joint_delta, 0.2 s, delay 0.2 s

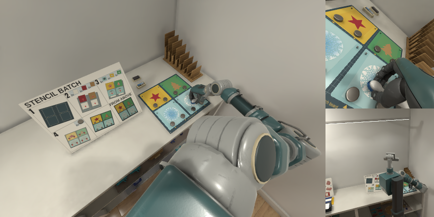R joints -46 39 43 99 67 -46 -21, 267 -549 23, 0 -1 -100, 98 -19 0, 15, tips 16 28 125, 24 59 126, 5 58 125, -10 43 56, -22 42 51. Torso joints 765. Base. Head -49 57. Camera 95 -57 673, 36 -41 -84, -76 -66 0

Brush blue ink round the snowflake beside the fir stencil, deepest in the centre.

R540542483432528497475485t504525491i496481492m501493497r500500500l501500501 B500500500
